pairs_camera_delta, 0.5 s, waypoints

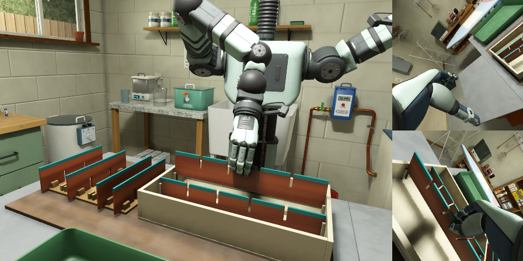R 107 86 601, -8 96 27, -23 25 -94, 2, tips 13 32 105, 17 47 106, 3 46 105, -10 42 103. L 457 -105 555, -3 97 25, 16 -24 96, 81, tips 13 10 103, 18 -89 104, 3 -89 105, -11 -90 102. Base. Camera 334, 3 -97 -25

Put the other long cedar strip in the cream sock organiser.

R: position x=-1 y=+18 z=+4 rotation rx=+0.3 ry=+0.2 rz=-0.6 grip=-2 thumb thumb_x=+0 thumb_y=+3 thumb_z=+0 index index_x=+0 index_y=-2 index_z=-1 ring ring_x=-1 ring_y=-1 ring_z=+0 | L: position x=+0 y=+0 z=+0
